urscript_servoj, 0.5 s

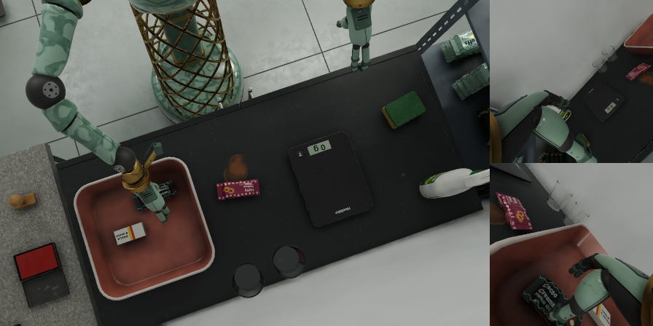R joints 91 35 50 74 62 25 -119, 522 -197 45, 0 -1 -100, 99 13 -1, 66, tips 13 1 105, 18 78 106, 3 81 105. L joints 154 79 59 113 93 84 -148, 375 303 329, 0 0 -100, -100 0 0, 81, tips 13 10 103, 18 -89 104, 3 -89 105. Torso joints 769. Camera 646 -22 1248, -12 5 -99, 33 95 1
servoj([1.5959, 0.6031, 0.8680, 1.2961, 1.0902, 0.4283, -2.0826]) # right
rq_move(47) # right
set_thumb([0.013, 0.001, 0.105]) # right
set_index([0.018, 0.078, 0.106]) # right
set_middle([0.003, 0.081, 0.105]) # right
servoj([2.6892, 1.3788, 1.0331, 1.9688, 1.6207, 1.4695, -2.5786]) # left
rq_move(0) # left
set_thumb([0.013, 0.010, 0.103]) # left
set_index([0.018, -0.089, 0.104]) # left
set_middle([0.003, -0.089, 0.105]) # left
set_torso([0.769])

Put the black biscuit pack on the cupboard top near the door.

servoj([1.4921, 0.7010, 0.9415, 1.3747, 0.8439, 0.4407, -1.9496]) # right
rq_move(49) # right
set_thumb([0.013, 0.001, 0.104]) # right
set_index([0.018, 0.078, 0.105]) # right
set_middle([0.003, 0.078, 0.105]) # right
servoj([2.6882, 1.3898, 1.0306, 1.9756, 1.6143, 1.4679, -2.5805]) # left
set_torso([0.771])
